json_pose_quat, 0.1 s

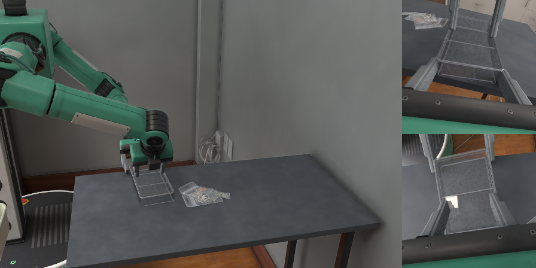R 399 -548 798, 1 50 -87, 100 1 1, 64. L 396 -464 764, 2 -97 -24, -100 -2 0, 94. Camera 231 -1520 1372, 29 86 -42, 95 -30 2
{"right": {"position": [0.399, -0.548, 0.798], "rotation": [0.180, -0.680, -0.686, -0.185], "gripper": 0.064}, "left": {"position": [0.396, -0.464, 0.764], "rotation": [0.431, 0.563, -0.550, 0.441], "gripper": 0.094}}

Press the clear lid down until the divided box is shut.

{"right": {"position": [0.401, -0.548, 0.779], "rotation": [0.189, -0.684, -0.683, -0.170]}, "left": {"position": [0.393, -0.465, 0.764], "rotation": [0.433, 0.559, -0.555, 0.437], "gripper": 0.084}}
